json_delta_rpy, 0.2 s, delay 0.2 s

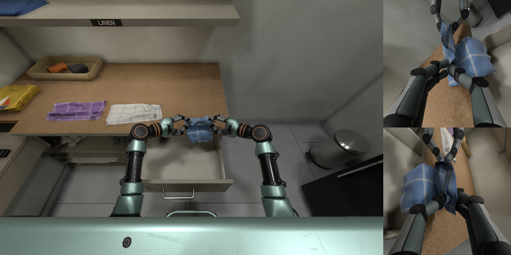R 544 -93 865, 55 75 -38, 57 0 82, 0, tips 0 -5 146, 12 4 147, -12 4 147. L 545 21 864, 50 -79 -35, -58 0 -82, 0, tips 0 11 146, 12 -4 147, -12 -5 147. Base. Head 0 55. Camera 124 0 1425, 57 0 -82, 0 -100 0

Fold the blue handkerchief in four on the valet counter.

{"right": {"position": {"x": 9.5, "y": -0.9, "z": 2.0}}, "left": {"position": {"x": 10.1, "y": 0.2, "z": 2.6}}}
